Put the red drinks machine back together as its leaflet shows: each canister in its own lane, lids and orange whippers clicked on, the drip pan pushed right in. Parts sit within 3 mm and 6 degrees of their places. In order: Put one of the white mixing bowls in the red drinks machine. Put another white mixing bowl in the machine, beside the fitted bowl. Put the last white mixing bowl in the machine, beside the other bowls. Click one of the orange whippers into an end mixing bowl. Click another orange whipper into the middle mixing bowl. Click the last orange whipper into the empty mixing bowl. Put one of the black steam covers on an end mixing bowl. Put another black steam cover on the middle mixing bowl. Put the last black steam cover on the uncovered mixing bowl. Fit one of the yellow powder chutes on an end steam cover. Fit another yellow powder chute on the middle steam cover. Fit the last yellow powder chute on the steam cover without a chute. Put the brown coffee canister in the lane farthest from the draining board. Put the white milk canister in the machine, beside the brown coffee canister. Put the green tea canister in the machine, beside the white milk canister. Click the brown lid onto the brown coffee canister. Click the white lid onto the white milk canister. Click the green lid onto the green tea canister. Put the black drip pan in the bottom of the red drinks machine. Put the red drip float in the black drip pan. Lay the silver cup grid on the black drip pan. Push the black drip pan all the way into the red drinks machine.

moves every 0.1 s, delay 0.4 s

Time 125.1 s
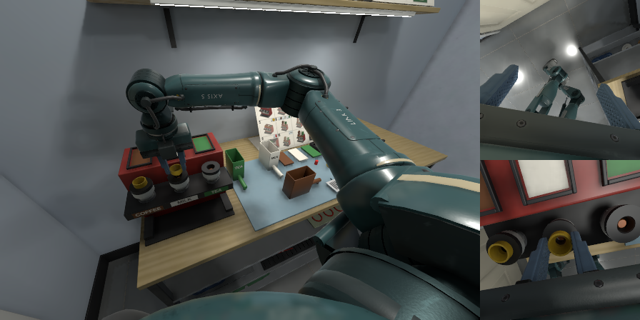C538 R453571334493599515593501537031e531522338 L371544236501600500528500596110e378521168 E466538

R500502500500500500514
hold
R500501500
hold
R500497500
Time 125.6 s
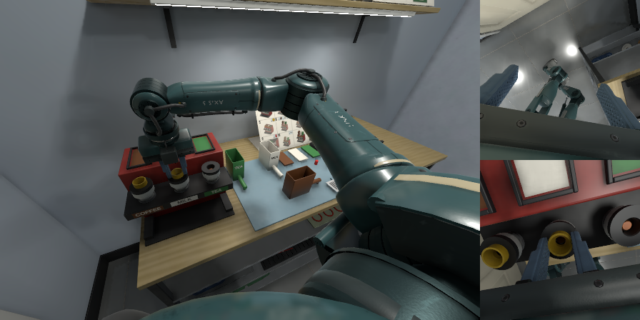C538 R453574334492599515593501537031e531523339 L371544236501600500528500596110e378521169 E466538

R501483501
R506470503500501500500
R523476510501506500500
R542490519501510499500e539495502
R552498524501512499500e548499501
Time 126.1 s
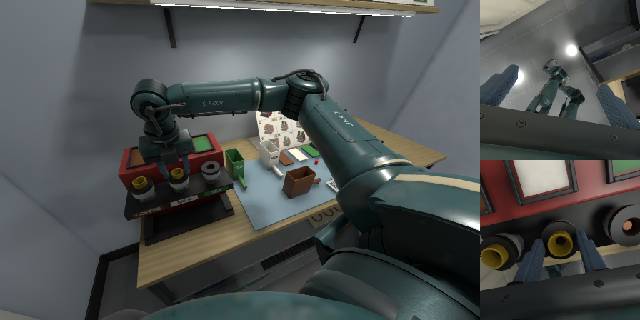C538 R454573334493599515593501537045e532522338 L371544236501600500528500596110e378521168 E466538

R553499525502513499500e549501498
R553501524502513499500
R552501523502513499500
R553503524502513499500
R553505524502513499500
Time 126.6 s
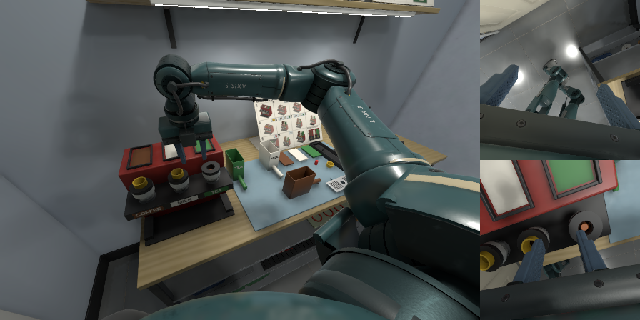C538 R471565342495598518597500523045e551519338 L371545236501600500528500596110e378521168 E466538

R552507523501513499500
R552509523501512499500
R552511523502512499500
R552513523502513499500e533508481
R551514523502513499500e529508481
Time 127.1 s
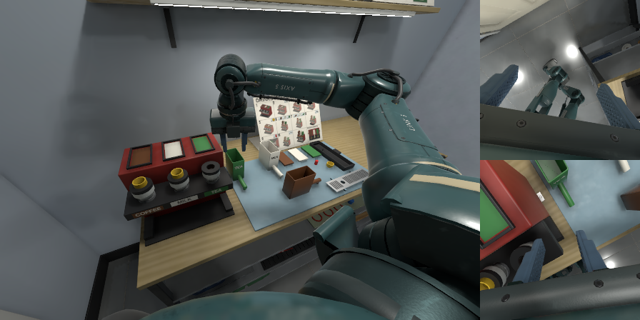C538 R499566355501598522600499500045e574525333 L371544236501600500528500596110e378521168 E466538

R551515523502512499500
R551517523502512498500
R550518523502512499500
R549519522502512499500
R550519521502512499500
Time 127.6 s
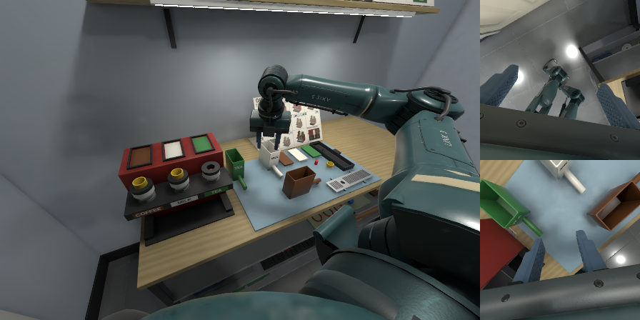C538 R526573367507597524597498477045e592531323 L371545236501600500528500596110e378521168 E466538

R550519522502512499500
R549519522502512499500
R549519521502512499500
R550518521502512499500
R550518522502512499500
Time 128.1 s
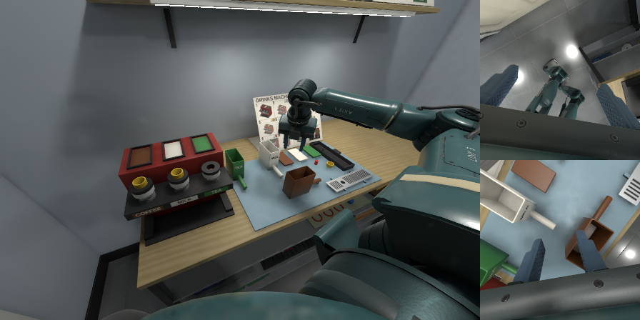C538 R553583379514596524590498456045e601536314 L371544236501600500528500596110e378521168 E466538

R549519522502512499500
R549519522502512499500
R549518521502512499500
R548519521503511499500
R545520520503510499500
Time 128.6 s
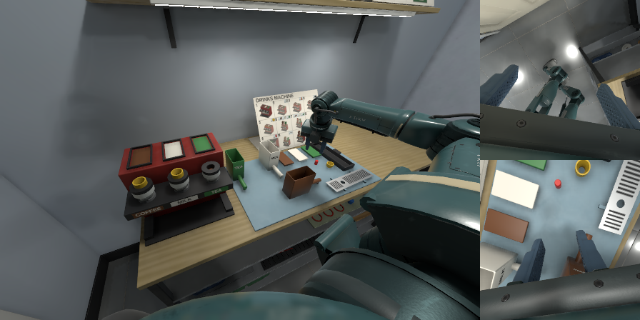C538 R579593390521595523578498437045e603537312 L371544236501600500528500596110e378521168 E466538

R534523516502508499500e487501515
R521524511501506499500e487502514
R509516506e492501508
hold
hold
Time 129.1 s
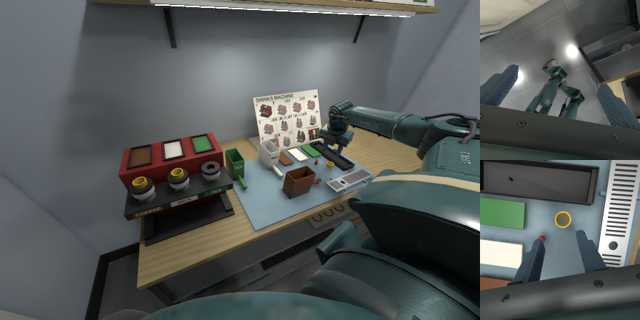C538 R605604401526594521563500422045e598538317 L371544236501600500528500596110e378521168 E466538

hold
R497510501501500501500
R496520502502500501500
R497523501
R499519500
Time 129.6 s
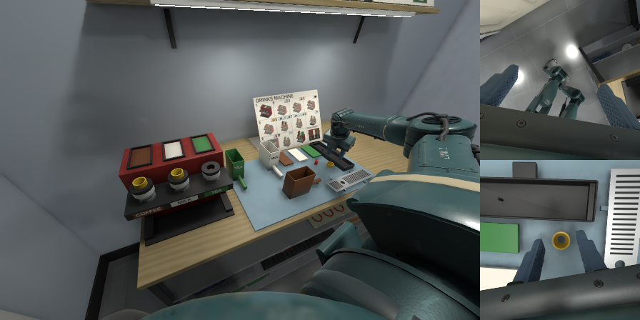C538 R609609403528594521560500420045e596539319 L371545236501600500528500596110e378521168 E466538

R500517500
R500515500
R500509500
hold
R500500500
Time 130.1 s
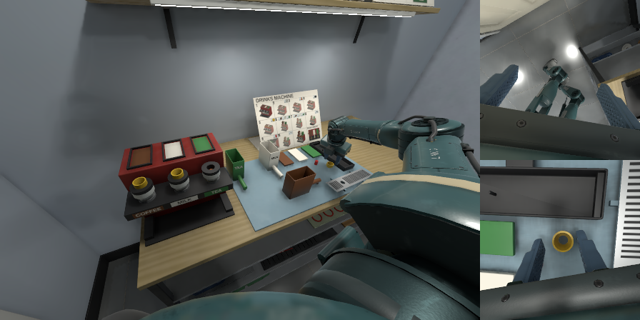C538 R608618403527594522560502420045e594541321 L371545236501600500528500596110e378521168 E466538

R500500500500500500460
R500500500500500500460
R500500500500500500460
R500500500500500500464
hold
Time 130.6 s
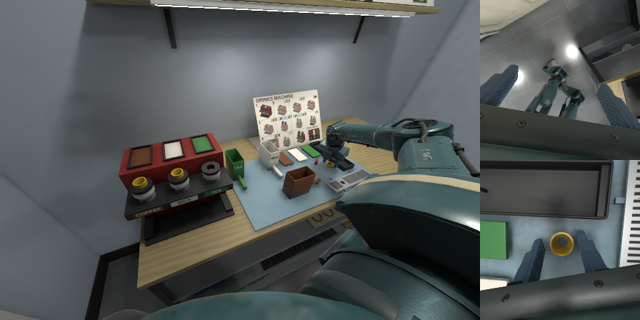C538 R608622403527594522560502420045e593542322 L371545236501600500528500596110e378521168 E466538

hold
R500498500
R500490500
R500482500
R500477500
R500478500
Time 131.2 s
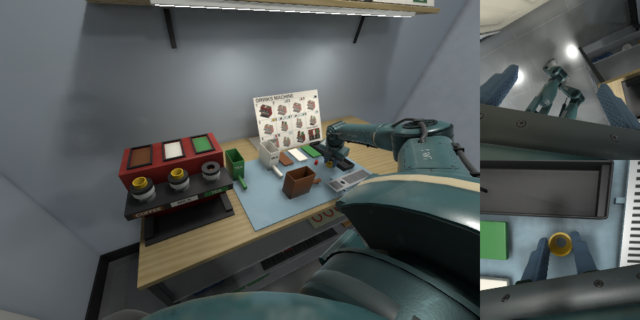C538 R608622403527594522560502420031e593542322 L371545236501600500528500596110e378521168 E466538

R500486500
hold
hold
hold
hold
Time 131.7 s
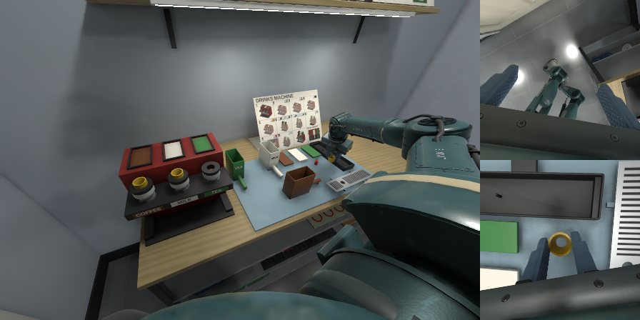C538 R608612403527594522560502420031e596539319 L371545236501600500528500596110e378521168 E466538

R480490492500494500500
R461481483500489501500
R452475478500487501500
R453477478500487500500
R452477479500486500500
R452477479499486500500
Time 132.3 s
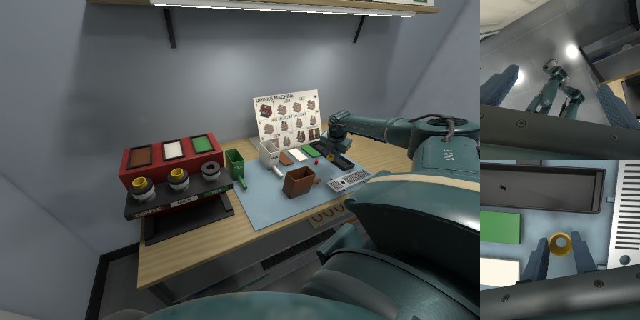C538 R600608400525594525566502425031e600538315 L371545236501600500528500596110e378521168 E466538

R452477479499486500500
R452477478499487501500
R451477478500487501500
R451478478500486500500
R451479478500486500500
